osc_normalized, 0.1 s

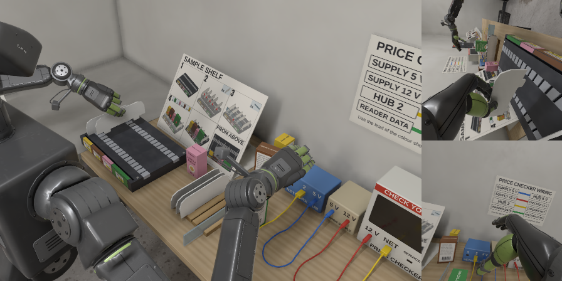R 482 -368 263, 64 26 -73, 76 -35 54, 96, tips 15 -12 123, 21 106 124, 4 106 125, -13 107 122, -28 104 102. L 509 274 148, 69 -18 -70, 21 98 -4, 0, tips 15 -40 124, 23 -53 125, 6 -54 125, -10 -43 56, -22 -42 51. Base. Camera -190 -676 887, 63 49 -61, 62 -79 0

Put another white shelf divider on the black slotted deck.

[0.000, 0.000, 0.000, 0.000, 0.000, 0.000, -1.00, 0.000, 0.000, 0.000, 0.000, 0.000, 0.000, 0.000, 0.000, 0.000, 0.000, 0.000, 0.000, 0.000, 0.000, 0.000, 0.006, 0.039, -0.059, -0.006, 0.003, 0.000, 0.99, 0.000, 0.000, 0.000, 0.000, 0.000, 0.000, 0.000, 0.000, 0.000, 0.000, 0.000, 0.000, 0.000, 0.000, 0.000, 0.000, 0.000, 0.000]
